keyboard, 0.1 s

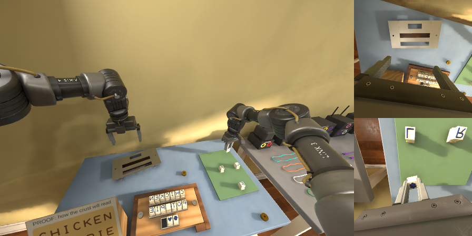R 339 594 557, 0 100 0, -90 0 -43, 21. L -240 396 421, 0 100 0, 98 0 19, 110. Base. Camera 659, 0 54 84, 100 0 0

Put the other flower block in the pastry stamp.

R> a13 r8 s13 q2 x21
